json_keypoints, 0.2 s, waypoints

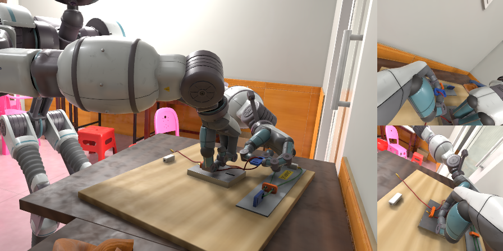R 870 -21 808, -3 -1 -100, -2 100 -1, 0, tips 24 49 134, 28 64 136, 8 54 88. L 946 40 831, 3 -93 -37, -100 -3 0, 7, tips 24 -37 134, 27 -74 136, 9 -56 79. Base. Camera 1256 -577 1078, -63 74 -24, 75 66 6
{"right": {"points": [873.6, -19.5, 928.2, 870.7, -31.0, 808.4, 870.3, -11.1, 808.1], "thumb": [23.8, 49.1, 133.9], "index": [27.8, 64.1, 135.9], "middle": [8.5, 53.9, 88.5]}, "left": {"points": [942.5, 151.9, 874.7, 931.9, 39.9, 830.7, 959.3, 40.7, 830.6], "thumb": [24.1, -37.5, 133.7], "index": [27.0, -74.3, 135.5], "middle": [9.1, -56.1, 78.5]}, "base": [0.0, 0.0, 0.000]}

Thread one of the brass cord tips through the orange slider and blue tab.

{"right": {"points": [872.9, -20.2, 929.2, 870.0, -31.8, 809.4, 869.6, -11.8, 809.1], "thumb": [25.0, 55.1, 131.2], "index": [28.9, 57.1, 131.8], "middle": [8.5, 53.9, 84.5]}, "left": {"points": [943.1, 152.1, 875.1, 935.8, 40.2, 831.1, 955.8, 40.7, 831.1], "thumb": [25.1, -44.0, 131.5], "index": [27.6, -68.8, 132.8], "middle": [9.1, -55.2, 78.4]}, "base": [0.1, 0.4, 0.000]}
